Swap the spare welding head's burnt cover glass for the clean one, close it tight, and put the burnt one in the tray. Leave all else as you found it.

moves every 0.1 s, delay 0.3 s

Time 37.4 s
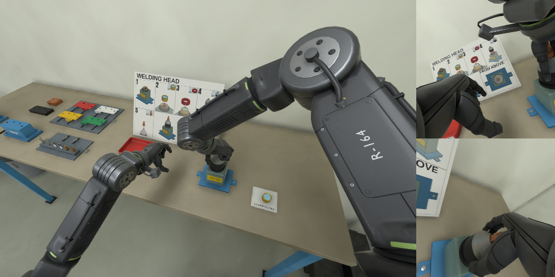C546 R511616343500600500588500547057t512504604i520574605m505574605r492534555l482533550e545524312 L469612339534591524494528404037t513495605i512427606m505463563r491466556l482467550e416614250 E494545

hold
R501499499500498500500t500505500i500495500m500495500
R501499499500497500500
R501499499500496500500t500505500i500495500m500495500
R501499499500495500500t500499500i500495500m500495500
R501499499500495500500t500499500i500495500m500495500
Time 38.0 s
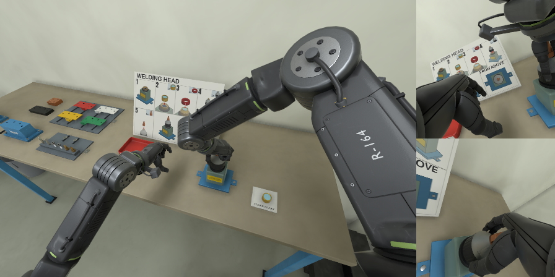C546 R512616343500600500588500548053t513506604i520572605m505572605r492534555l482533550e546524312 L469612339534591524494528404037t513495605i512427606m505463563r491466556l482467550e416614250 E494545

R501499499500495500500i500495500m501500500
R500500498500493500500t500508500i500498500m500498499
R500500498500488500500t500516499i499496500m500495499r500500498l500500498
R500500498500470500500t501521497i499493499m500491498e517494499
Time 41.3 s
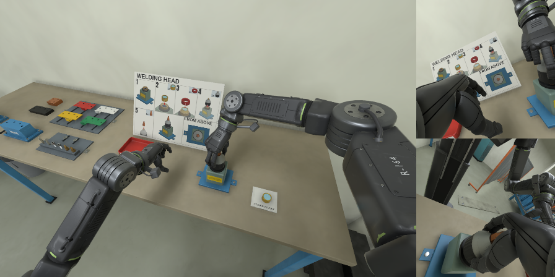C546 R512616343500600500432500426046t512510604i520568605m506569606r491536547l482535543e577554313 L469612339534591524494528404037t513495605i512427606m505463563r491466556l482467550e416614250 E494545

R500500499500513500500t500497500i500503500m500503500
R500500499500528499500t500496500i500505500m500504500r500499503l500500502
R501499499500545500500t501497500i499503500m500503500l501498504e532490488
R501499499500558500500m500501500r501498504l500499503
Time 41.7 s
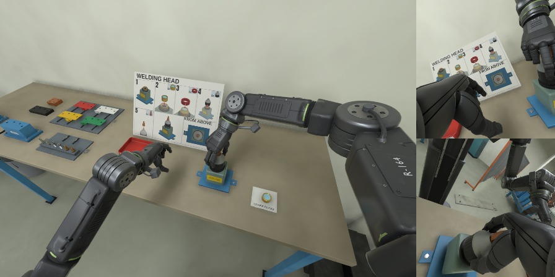C546 R512616343500600500427500431050t512508605i521571605m506572606r491536547l482535543e579553313 L469612339534591524494528404037t513495605i512427606m505463563r491466556l482467550e416614250 E494545

R501498499500563501500m500499500r500499504l501498504e532471484
R500498498500559502500r500499504l500499503
R499498498500552502500r500500504
R498499499501546501500r500500502
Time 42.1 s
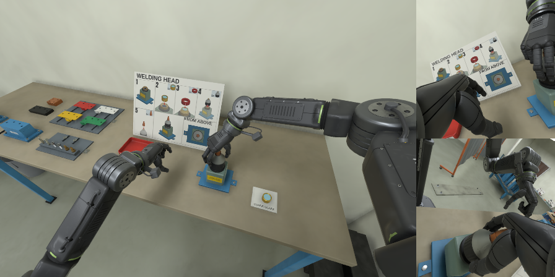C546 R512616343502600500406502466058t512505605i520574605m506575606r491534551l482534546e587550309 L469612339534591524494528404037t513495605i512427606m505463563r491466556l482467550e416614250 E494545

R499499498500540501500l500500501e473443500
R500499497499535501500e484469500
R500498496499533501500e505506499
R500499498500533501500e519532499
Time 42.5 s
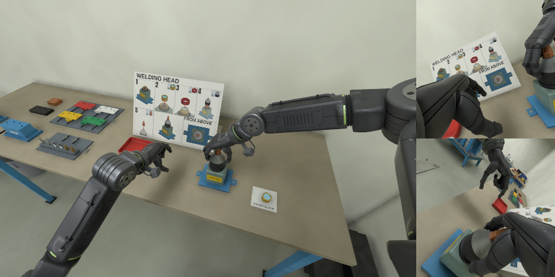C546 R512616344501600500404501528058t513504605i520574605m506574606r492534555l482533549e590536307 L469611339534591524494528404037t513495605i512427606m505463563r491466556l482467550e416614251 E494545

R501499501501541501500
R501498502502551500500
R500498501502560500500
R499498501502565500500e467513517
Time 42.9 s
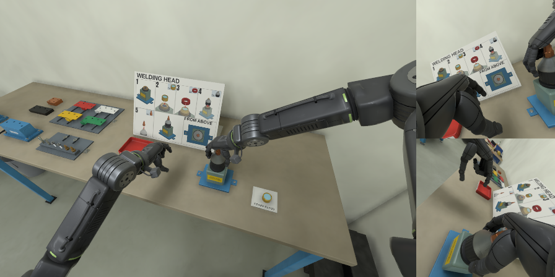C546 R512616343501600499421502562057t513504605i520574605m506574606r492534555l482533550e590532306 L469612339534591524494528404037t513495605i512427606m505463563r491466556l482467550e416614251 E494545

R498499500501566501500e453496519
R499499499501566500500e436476518
R499499499501566499500e424463513
R500499498500566498500e418458506
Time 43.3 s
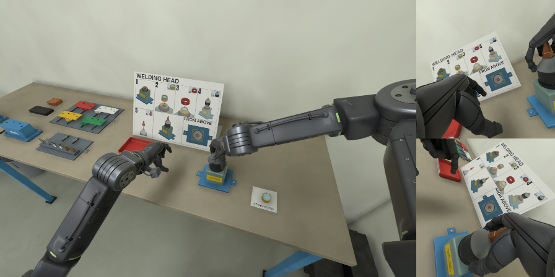C546 R512615343500600499471501596057t513504605i520574605m506574606r492534555l482533550e587541309 L469612339534591524494528404037t513495605i512427606m505463563r491466556l482467550e416614251 E494545

R500498499500567498500e417462499
R501498499500566498500e425472494
R500497499501550499500e445484494
R500497499501530499500
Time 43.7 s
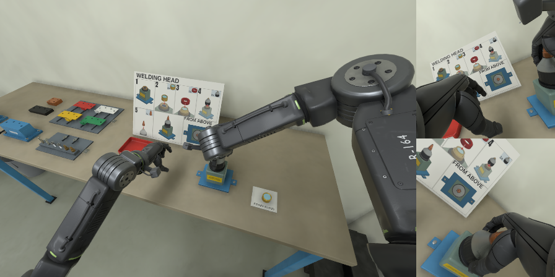C546 R511616343499600499543501590057t513504605i520574605m506574606r492534555l482533550e566532314 L469611339534591524495528404037t513495605i512427606m505463563r491466556l482467550e416614251 E494545

hold
hold
hold
hold
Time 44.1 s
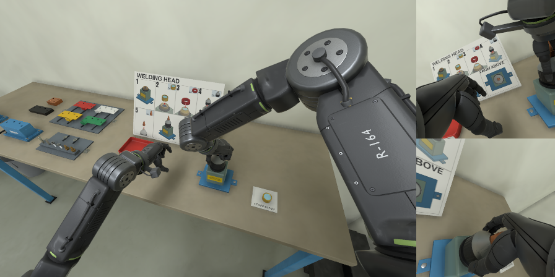C546 R512615343500600500587500550057t513504605i520574605m506574606r492534555l482533550e548525312 L469612339534591524495528404037t513495605i512427606m505463563r491466556l482467550e417614250 E494545

R500500499500498500500t500503500i500496500m500496500
R500500499500497500500i500495500m500495500
R501500499500496500500i500495500m500495500
R501499499500495500500t500503500i500495500m500495500
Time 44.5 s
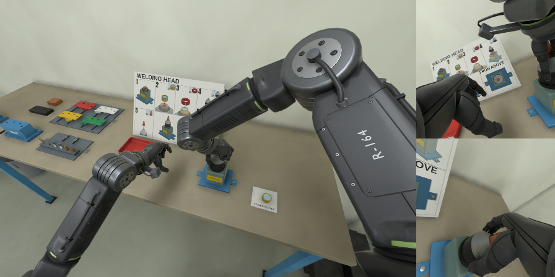C546 R512615343500600500588500547057t513504605i520574605m506574606r492534555l482533550e546525312 L469612339534591524494528404037t513495605i512427606m505463563r491466556l482467550e416614250 E494545

R501499499500495500500t500503500i500495500m500494500
R501499499500495500500t500499500i500495500m500499500
R501499499500493500500t500503500i500498500m500498499
R501499498500487500500t500513499i499495499m500494498r500500498l501500499
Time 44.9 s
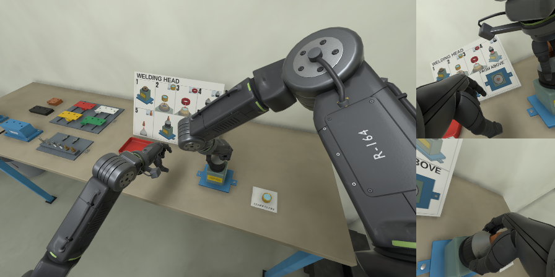C546 R512616343500600500586500551049t513507605i520568605m506569606r492534555l482533550e547525312 L469612339534591524494528404037t513495605i512427606m505463563r491466556l482467550e416614250 E494545

R501499498500469500500t500521497i499492499m499490497l501500498
R501500498500450500500t500522497i499490499r500500497e538498501
R501499498499436501500t499522496i499489498m500488497l501500498e557504501
R501499498499429501500r500500498l501500498e575518500
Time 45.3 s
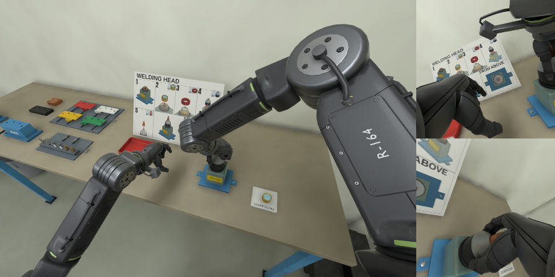C546 R512615343500600500580500560047t514508605i520567605m506567605r492534554l482533549e548524311 L469612339534591524494528404037t513495605i512427606m505463563r491466556l482467550e416614250 E494545

R501499498500426501500r500500498e585533496
R502499498501426501500r500500498l500500498e589542489
R502499498501426501500e577536484
R503499498501428501500r500500498l500500498e559529482
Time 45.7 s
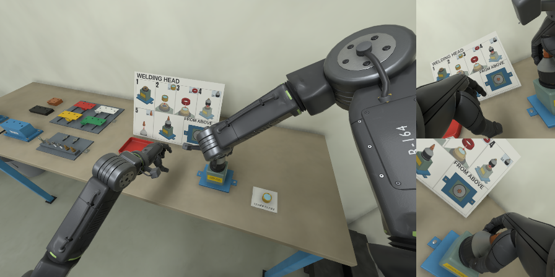C546 R511615343500600499524501597045t514509605i520567605m505567605r492534552l483533547e562524312 L469612339534591524494528404037t513495605i512427606m505463563r491466556l482467550e416614250 E494545

R503499498501436501500e538514485
R503500498500446502500
R503499499500455502500
R502499500500459501500t498519497i499487499r500501499l500501499e500500500
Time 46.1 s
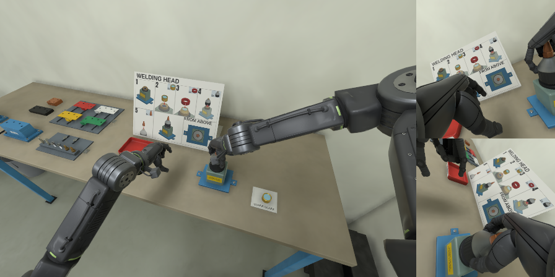C546 R511616343502600499445502583045t514510604i520567605m506568605r492533550l482533545e587535308 L469612339534591524494528404037t513495605i512427606m505463563r491466556l482467550e416614250 E494545

R502499501501459501500
R502499500501456501500
R503499500500452501500
R502500500499444501500r500501499l500501499
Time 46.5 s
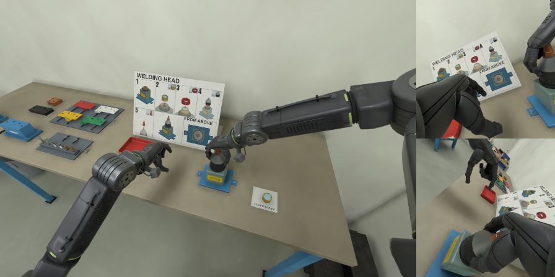C546 R512615343501600500410502544045t513510604i520568605m506568605r492534549l482534544e591533306 L469612339534591524495528404037t513495605i512427606m505463563r491466556l482467550e416614250 E494545

R502500500499436501500
R502500499498429501500e458530519
R502499499498431501500e448514521
R501497500499451501500t500520497m499486497r499501499
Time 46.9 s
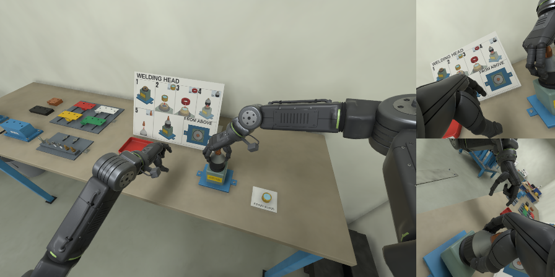C546 R512615343502600501400502490045t513510604i520568605m506568605r492535548l482535543e592547307 L469612339534591524494528404037t513495605i512427606m505463563r491466556l482467550e416614251 E494545

R501495500499473501500e473494510
hold
hold
R501498499t502520497m500487497
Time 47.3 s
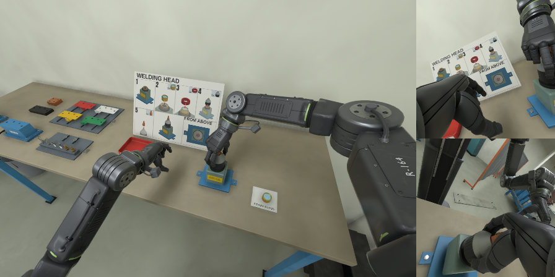C546 R512615343500600500429500430045t512510604i520567605m505568605r492535547l482535542e580553312 L469612339534591524495528404037t513495605i512427606m505463563r491466556l482467550e416614251 E494545

hold
hold
hold
R501496499501500500500
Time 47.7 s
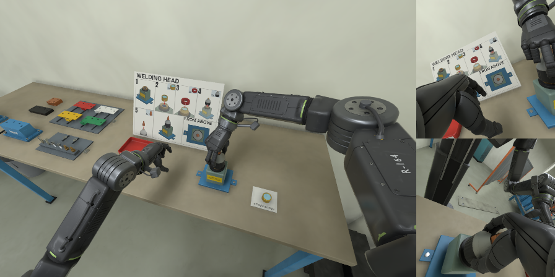C546 R512614343500600500433500426045t512510605i520567605m505568605r491536547l482535542e577552313 L469611339534591524494528404037t513495605i512427606m505463563r491466556l482467550e416614251 E494545

R500492499
R500484499501500499500
R500476499501501500500
R501468499500505502500
